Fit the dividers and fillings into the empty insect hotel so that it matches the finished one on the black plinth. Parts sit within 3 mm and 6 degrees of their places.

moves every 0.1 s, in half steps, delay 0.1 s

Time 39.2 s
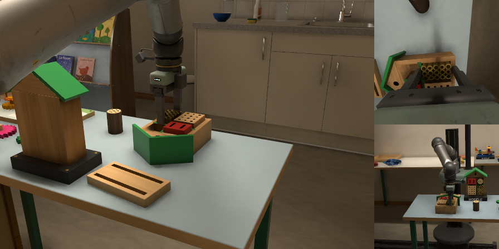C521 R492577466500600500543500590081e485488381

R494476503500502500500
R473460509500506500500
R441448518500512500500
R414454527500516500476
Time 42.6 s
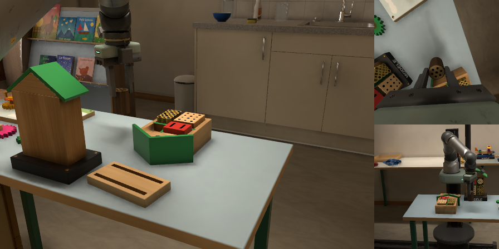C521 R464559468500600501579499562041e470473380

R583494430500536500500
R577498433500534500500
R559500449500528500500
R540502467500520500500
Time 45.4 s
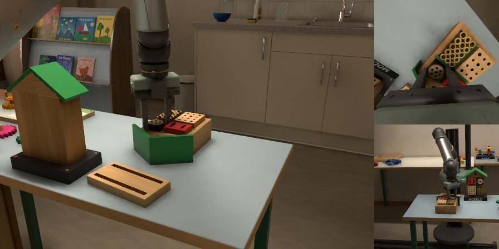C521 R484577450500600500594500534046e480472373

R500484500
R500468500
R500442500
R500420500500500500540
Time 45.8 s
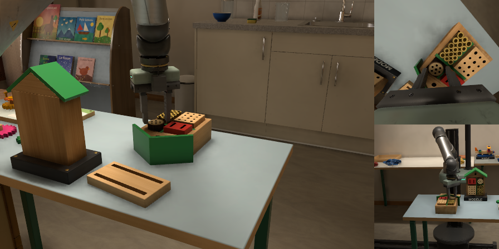C521 R484570450500600500594500534046e479468371

R499410499500500500540
R500414500500500500540
R501434501500500500532
R500458500
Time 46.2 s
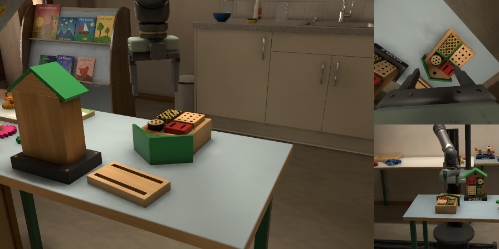C521 R484551450500600500594500534110e476461366

R500480500
hold
hold
hold
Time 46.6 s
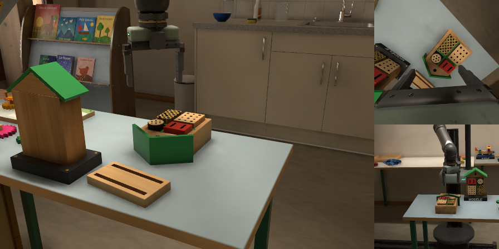C521 R484549450500600500594500534110e476460365

hold
hold
hold
hold
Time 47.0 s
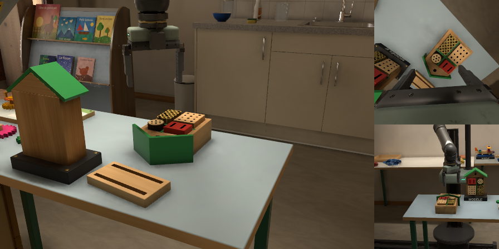C521 R484549450500600500594500534110e476461365

hold
hold
hold
hold
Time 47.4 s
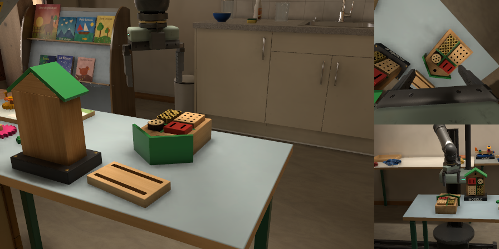C521 R484549450500600500594500534110e476461365

done
